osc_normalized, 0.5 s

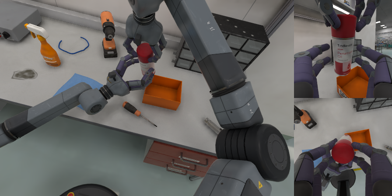R 707 -116 302, 34 -5 -94, -13 -99 1, 46, tips 23 -32 175, 22 33 175, -22 31 175, -22 -30 175. L 719 -118 215, 75 -60 28, -61 -79 -6, 77, tips 22 48 176, 22 -48 176, -22 -49 176, -22 49 176. Camera 223 -178 707, 57 1 -82, 22 -97 14

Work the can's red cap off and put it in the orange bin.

[0.000, 0.000, 0.000, 0.000, 0.000, 0.000, 0.58, 0.000, 0.000, 0.000, 0.006, 0.000, 0.000, 0.000, 0.000, 0.000, 0.000, 0.000, 0.000, 0.068, -0.057, 0.022, -0.011, -0.008, 0.000, 0.22, 0.000, -0.055, 0.000, 0.000, 0.049, 0.000, 0.000, 0.050, 0.000, 0.000, -0.050, 0.000]
